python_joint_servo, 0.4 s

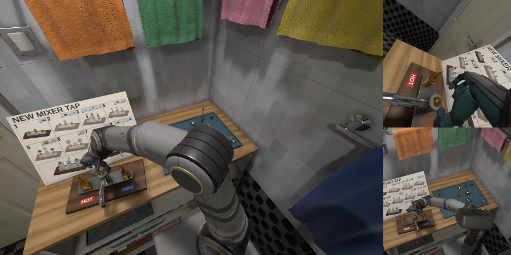R joints -30 12 3 105 22 29 -33, 436 297 118, 0 1 -100, 64 77 0, 29, tips 12 10 91, 13 68 91, 5 37 59. Torso joints 467. Base. Camera 13 123 624, 65 -32 -69, -45 -90 0
arm.servo_j([-0.530, 0.209, 0.047, 1.836, 0.377, 0.501, -0.579])
arm.gripper.move(0.029)
arm.move_thumb(0.012, 0.010, 0.091)
arm.move_index(0.013, 0.068, 0.091)
arm.move_middle(0.005, 0.037, 0.059)
torso.move(0.467)
base.move(0.000, 0.000, 0.000)

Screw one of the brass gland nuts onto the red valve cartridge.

arm.servo_j([-0.535, 0.204, 0.044, 1.827, 0.367, 0.514, -0.565])
arm.gripper.move(0.030)
arm.move_thumb(0.013, 0.010, 0.091)
arm.move_index(0.013, 0.069, 0.091)
arm.move_middle(0.005, 0.037, 0.062)
